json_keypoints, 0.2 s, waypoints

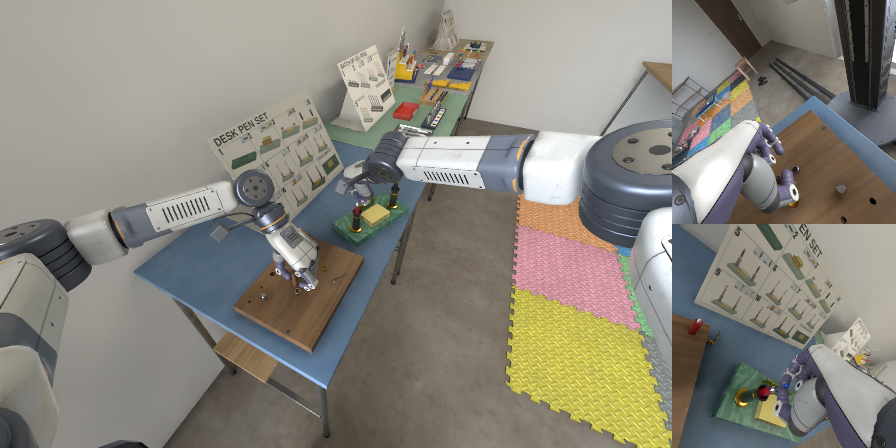R 690 72 904, 19 -10 -98, 72 69 7, 0, tips 18 36 106, 19 52 108, 6 45 63, -10 43 56, -22 42 51. L 448 172 842, -7 3 -100, 35 94 0, 13, tips 18 -27 106, 18 -66 108, 7 -44 74, -10 -40 66, -21 -39 59. Head 12 44. Camera 130 17 1348, 71 15 -69, 20 -98 0
{"right": {"points": [666.8, 84.1, 1020.9, 682.3, 65.4, 903.0, 696.8, 79.2, 904.4], "thumb": [17.7, 36.3, 106.3], "index": [19.1, 51.5, 108.1], "middle": [6.3, 44.7, 62.8], "ring": [-10.5, 43.0, 55.7], "little": [-22.0, 41.8, 50.8]}, "left": {"points": [455.9, 169.2, 962.0, 453.7, 187.7, 842.3, 442.1, 156.9, 842.2], "thumb": [17.7, -27.3, 106.3], "index": [17.6, -66.5, 107.6], "middle": [6.7, -43.9, 74.0], "ring": [-9.5, -40.4, 65.6], "little": [-21.0, -39.0, 59.2]}, "head": [0.206, 0.763]}

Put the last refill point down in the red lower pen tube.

{"right": {"points": [666.9, 83.9, 1020.9, 682.4, 65.1, 902.9, 696.9, 78.9, 904.3], "thumb": [18.4, 40.3, 104.4], "index": [20.0, 47.0, 105.4], "middle": [6.2, 44.3, 63.1], "ring": [-10.7, 43.3, 55.4], "little": [-21.6, 41.8, 50.8]}, "left": {"points": [455.7, 168.5, 957.8, 453.8, 187.0, 838.1, 441.8, 156.2, 838.1], "thumb": [17.6, -27.1, 106.3], "index": [17.6, -67.0, 107.6], "middle": [6.6, -43.2, 73.5], "ring": [-9.6, -40.8, 65.5], "little": [-20.8, -38.9, 59.3]}}
